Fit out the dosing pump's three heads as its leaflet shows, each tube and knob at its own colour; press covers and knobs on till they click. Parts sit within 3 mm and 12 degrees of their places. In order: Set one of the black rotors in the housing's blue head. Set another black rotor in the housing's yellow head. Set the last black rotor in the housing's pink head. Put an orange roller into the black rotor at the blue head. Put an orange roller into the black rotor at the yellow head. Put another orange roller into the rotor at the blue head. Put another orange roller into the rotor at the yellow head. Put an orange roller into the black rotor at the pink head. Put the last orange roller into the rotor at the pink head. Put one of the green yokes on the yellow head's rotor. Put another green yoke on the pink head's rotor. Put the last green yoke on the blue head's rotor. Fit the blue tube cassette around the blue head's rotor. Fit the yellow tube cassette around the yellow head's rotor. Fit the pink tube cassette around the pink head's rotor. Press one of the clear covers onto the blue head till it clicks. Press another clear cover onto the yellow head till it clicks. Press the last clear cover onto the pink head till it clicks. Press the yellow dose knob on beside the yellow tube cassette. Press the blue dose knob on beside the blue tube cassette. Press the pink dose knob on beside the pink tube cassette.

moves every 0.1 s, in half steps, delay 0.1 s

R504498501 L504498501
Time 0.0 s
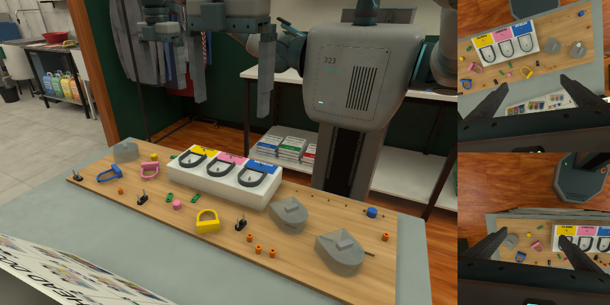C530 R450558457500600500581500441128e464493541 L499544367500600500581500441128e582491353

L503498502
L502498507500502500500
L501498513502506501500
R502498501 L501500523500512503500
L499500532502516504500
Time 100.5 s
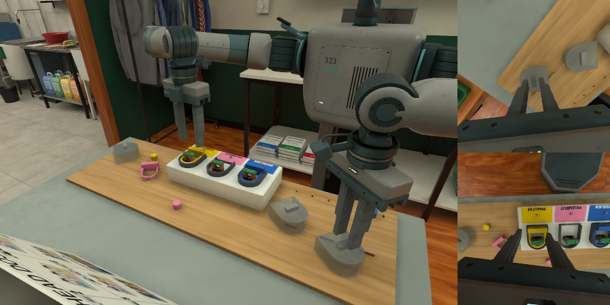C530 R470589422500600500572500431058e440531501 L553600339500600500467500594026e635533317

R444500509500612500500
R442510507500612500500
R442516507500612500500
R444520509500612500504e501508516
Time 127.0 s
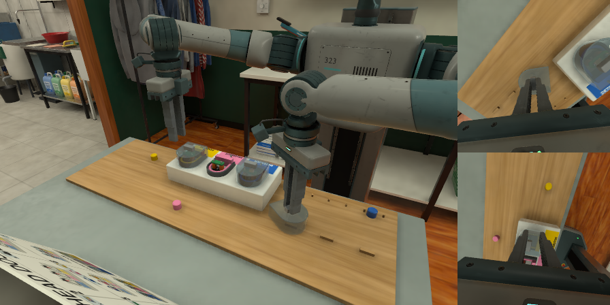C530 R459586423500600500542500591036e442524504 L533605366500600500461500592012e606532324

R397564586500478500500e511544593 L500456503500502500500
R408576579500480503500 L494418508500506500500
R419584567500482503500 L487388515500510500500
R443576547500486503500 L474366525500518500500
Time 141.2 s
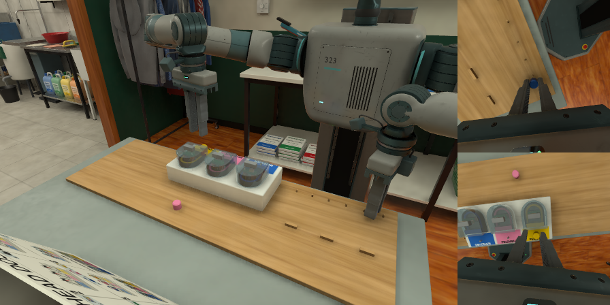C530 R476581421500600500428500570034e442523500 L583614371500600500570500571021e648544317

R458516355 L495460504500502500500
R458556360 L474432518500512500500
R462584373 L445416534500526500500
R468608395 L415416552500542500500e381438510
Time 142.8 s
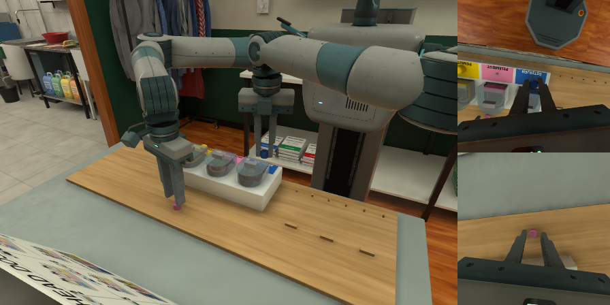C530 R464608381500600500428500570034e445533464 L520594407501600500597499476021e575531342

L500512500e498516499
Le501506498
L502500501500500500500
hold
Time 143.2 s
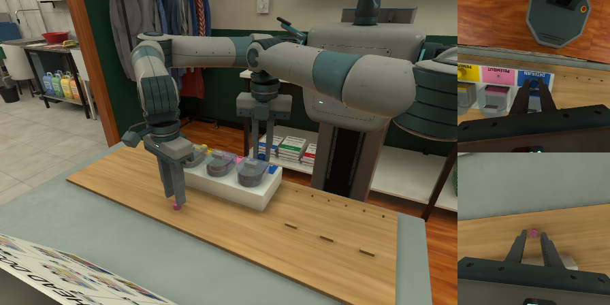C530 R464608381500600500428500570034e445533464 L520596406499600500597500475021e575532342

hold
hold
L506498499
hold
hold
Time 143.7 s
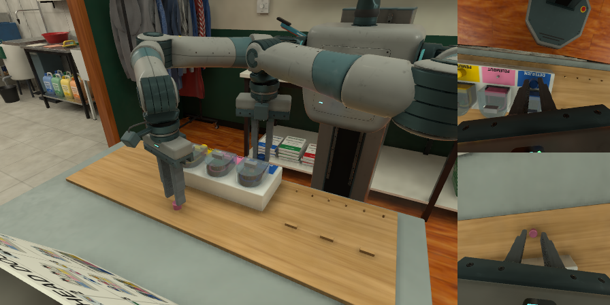C530 R464608381500600500428500570034e445533464 L520596406500600500597500475021e575532342

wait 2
L503502500
L503506500
L503510500501500498500
L502510501
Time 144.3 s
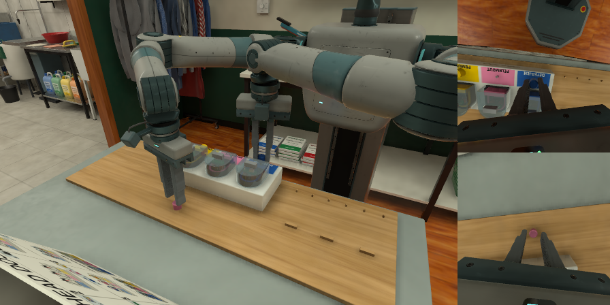C530 R464608381500600500428500570034e445533464 L520597406500600500597500475021e575532342

L502510501
L502510501
L504510501
L504512501
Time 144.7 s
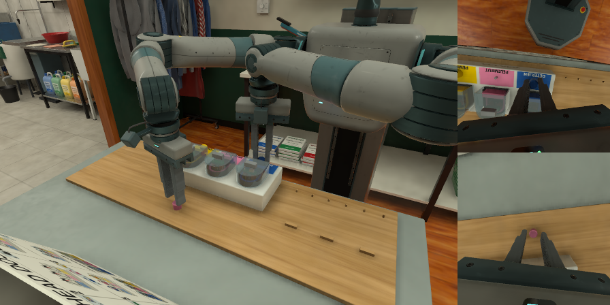C530 R464608381500600500428500570034e445533464 L520599406501600500597499475021e575534342

L504512501
L504512501
L504514501
L503518500500500500500
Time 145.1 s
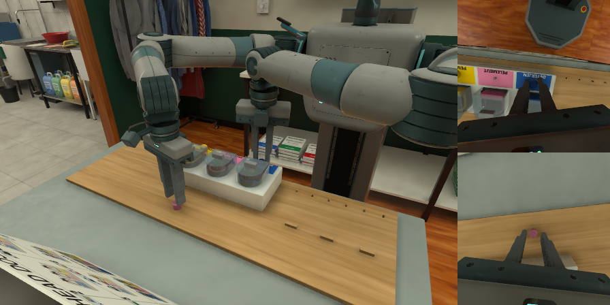C530 R464608381500600500428500570034e445533464 L520600406500600500597500475021e575535342

L503522500
L503498500
hold
hold
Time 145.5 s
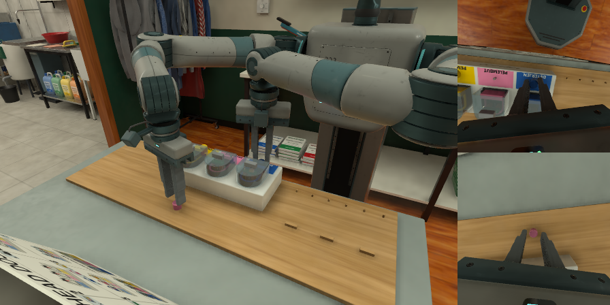C530 R464608381500600500428500570034e445533464 L520600406500600500597500475021e575535342

hold
hold
hold
L504496501
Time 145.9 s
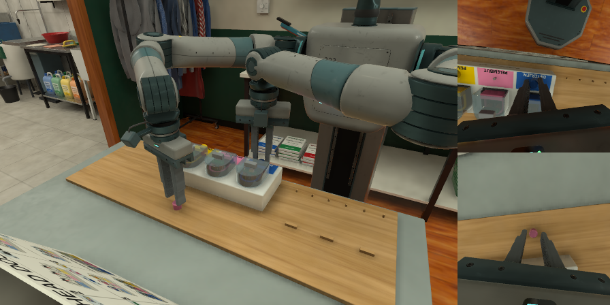C530 R464608381500600500428500570034e445533464 L520600406500600500597500475021e575535342

hold
L504494501
L504492501
hold
hold
L504498501
hold
hold
hold
L503498500
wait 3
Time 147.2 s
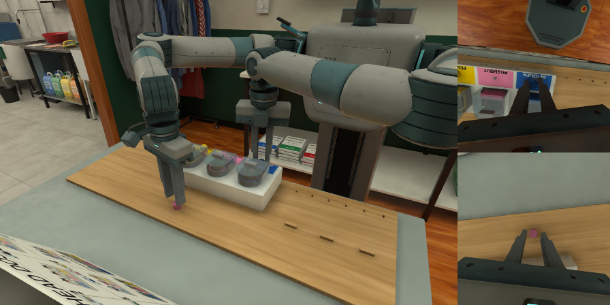C530 R464608381500600500428500570034e445533464 L520600406500600500597500475021e575535342

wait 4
R504508501 L503498500500500500510
R506520502 L503498500500500500508
R506528502
R504526501 L503496502
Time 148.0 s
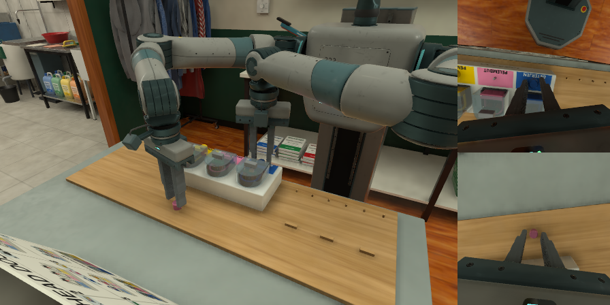C530 R464611381500600500428500570034e445534464 L520600406500600500597500475029e575535342

R503516500 L503478502
R503506500500500500477 L507454500
L520422493
L539400481499500502507
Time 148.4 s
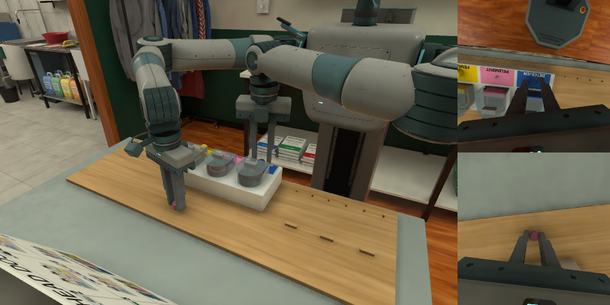C530 R464614381500600500428500570020e445536463 L521594406500600500597500475029e576531342

L565396466
R504494501 L587406452500500500507
R503476502 L604432442
R506450505 L608458440
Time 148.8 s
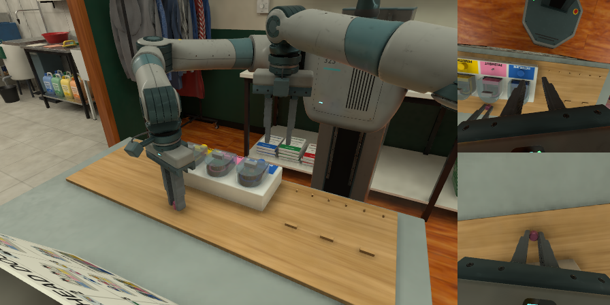C530 R464614382500600500428500570020e445536463 L531579400499600500597501475040e584523337

R517410515 L589488453
R530382530 L562510469
R549372551 L533514485
R567378571e501434543
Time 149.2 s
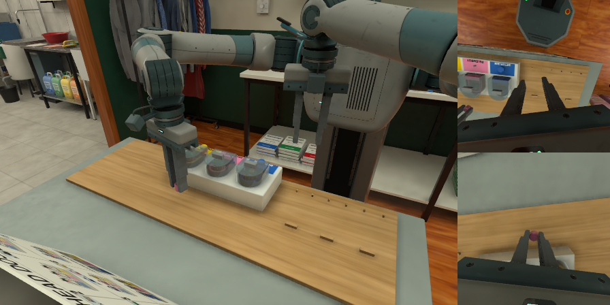C530 R469595386500600499428500570020e444527468 L546577392499600500597501475040e600522328

R586400593e499442552 L506502499
R599424605e499452552
R609460612e497472548
R611496613e496488539
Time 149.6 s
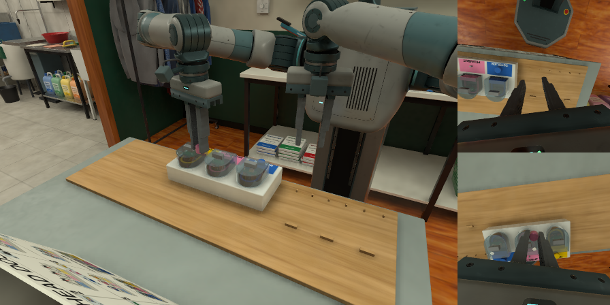C530 R484581403499600499428500570020e444518478 L546577392500600500597500475040e600523328

R597542598e494512525
R576576578
R549584548
R525568523
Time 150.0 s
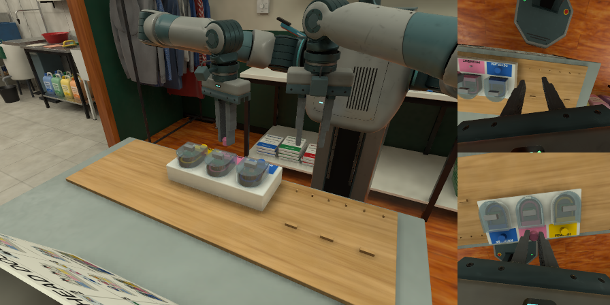C530 R497589416499600500428500570020e443519481 L546578392500600500597500475040e600523328

R510540510
hold
hold
hold
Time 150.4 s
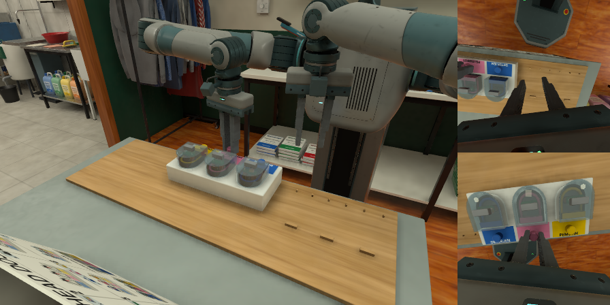C530 R499596418500600500428500570020e442524481 L546578392500600500597500475040e600523328

R503498500
R503500500
R503502500
R503506500
R503508500
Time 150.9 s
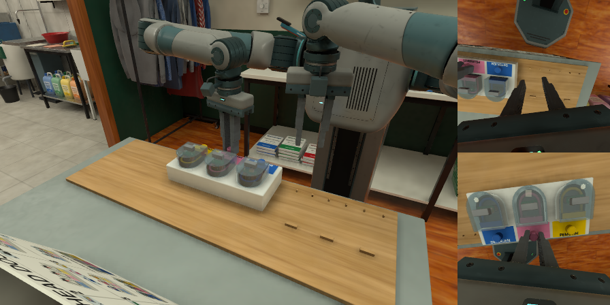C530 R499597418500600500428500570020e442525481 L546578392500600500597500475040e600523328

R503510500
R503512500499500502500
R503512500
R503510500
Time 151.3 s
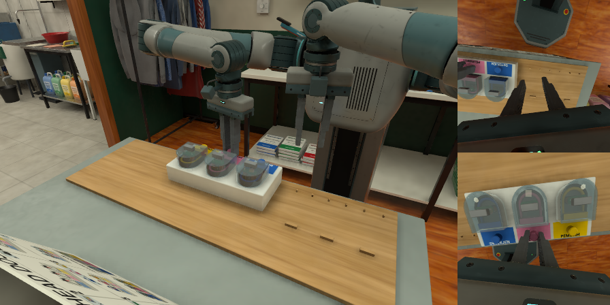C530 R499598418500600500428500570020e442526480 L546578392500600500597500475040e600523328

R502510501
R503510500
R503512500
R503516500
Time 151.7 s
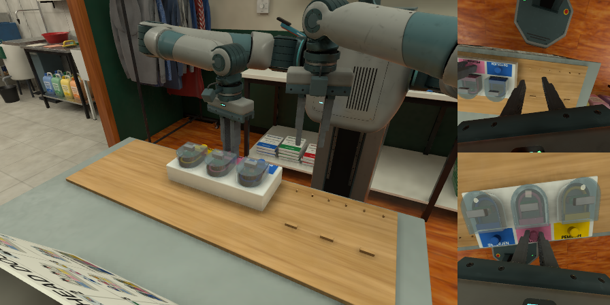C530 R499600418499600500428500570020e442527480 L546577392500600500597500475040e600523328

R502520501
R503522500
R503498500
hold
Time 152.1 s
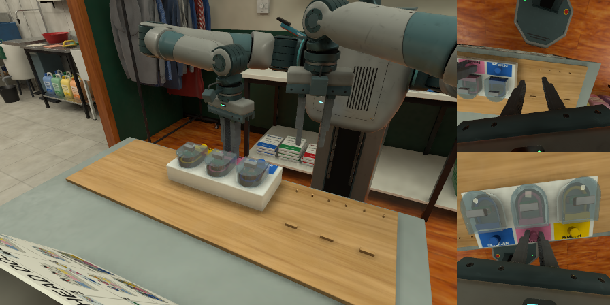C530 R499600418499600499428500570021e442527480 L547577392500600500597500475040e600523328

R503498500
hold
hold
hold
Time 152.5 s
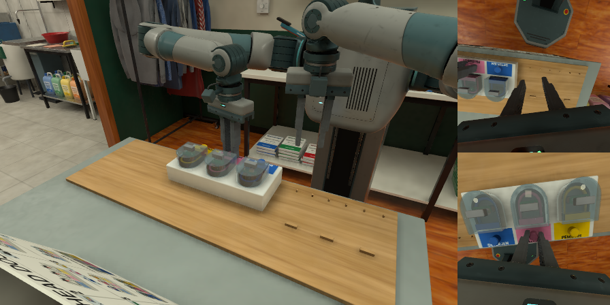C530 R499600418500600500428500570020e442527480 L546578392500600500597500475040e600523328

hold
R503496500
R503494500
hold
R503492500
hold
hold
R504498501
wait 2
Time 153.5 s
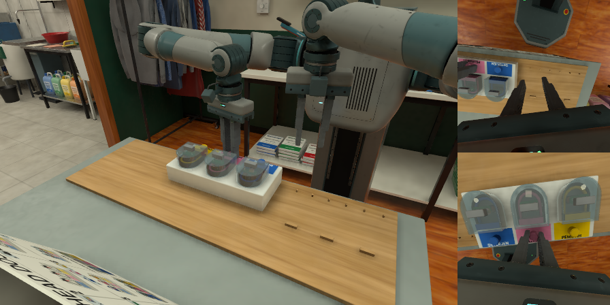C530 R499600418500600500428500570020e442527480 L546577392500600500597500475040e600523328

hold
R503498500
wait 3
R503498500500500500510
R503498500500500500507
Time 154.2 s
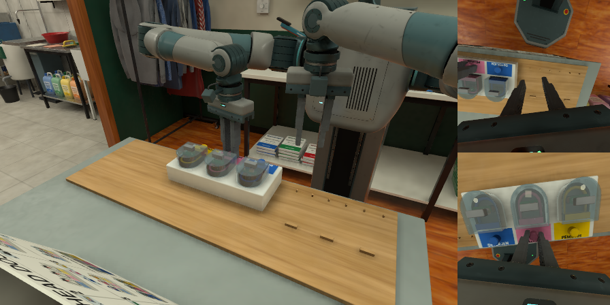C530 R499600418500600500428500570030e442527480 L546578392500600500597500475040e600523328

hold
hold
R503494502
R503474502
R498450506
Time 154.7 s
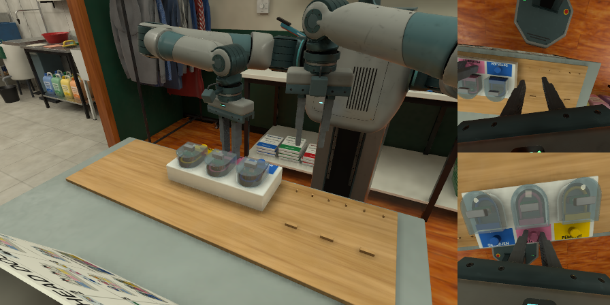C530 R499600418500600500428500570027e442527480 L546578392500600500597500475040e600523328

R485416514
R469394529500500500528
R453380545
R439382557500500500528e506464596
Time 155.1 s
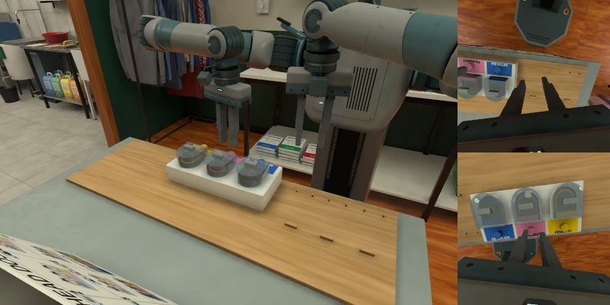C530 R497588420500600499428500570042e442522485 L546578392500600500597500475040e600523328

R431394564
R432414562
R448450551
R465482534
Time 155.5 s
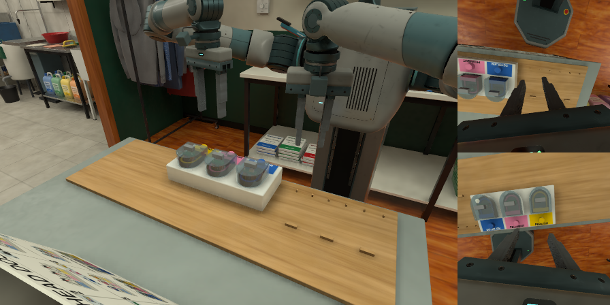C530 R483568432500600499428501570070e443518506 L546578392500600500597500475040e600523328

R483498517
hold
hold
hold
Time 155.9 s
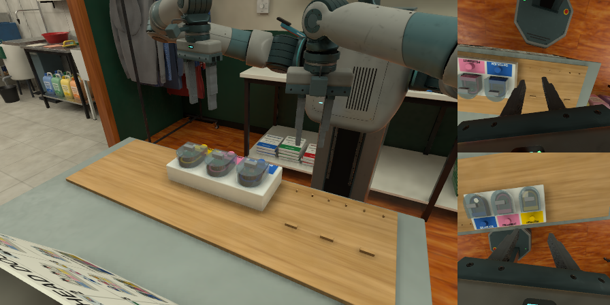C530 R480567435500600499428500570070e444519509 L546578392500600500597500475040e600523328

hold
hold
hold
hold
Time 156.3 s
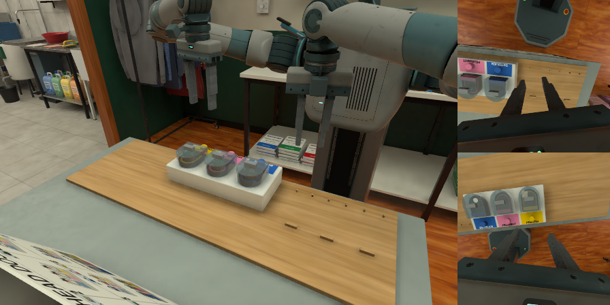C530 R480567435500600500428500570070e444519509 L546578392500600500597500475040e600523328

hold
hold
hold
hold
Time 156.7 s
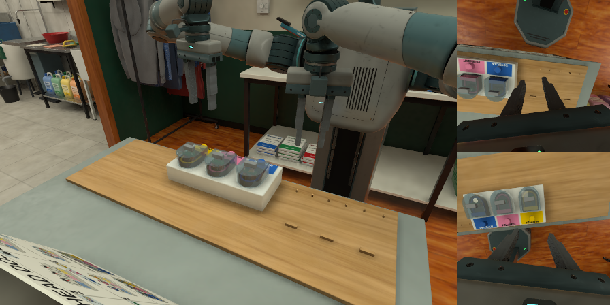C530 R480567435500600500428500570070e444519509 L546578392500600500597500475040e600523328

done
